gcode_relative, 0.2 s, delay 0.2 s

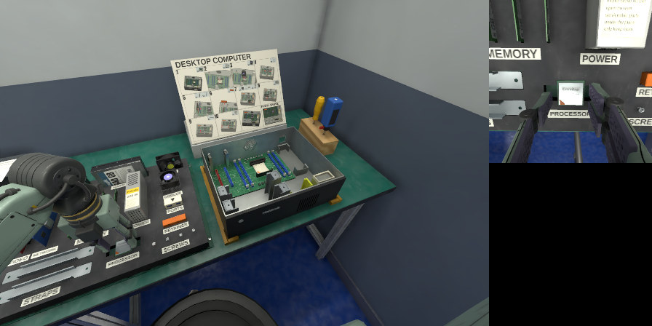R 546 191 32, 0 0 -100, 1 -100 0, 50. Base. Camera 233 -30 512, 67 -26 -69, -36 -93 0

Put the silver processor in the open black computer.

G91 G1 X0.7 Y-0.1 Z-5.1 A0.0 B0.0 C-0.3 S50.0
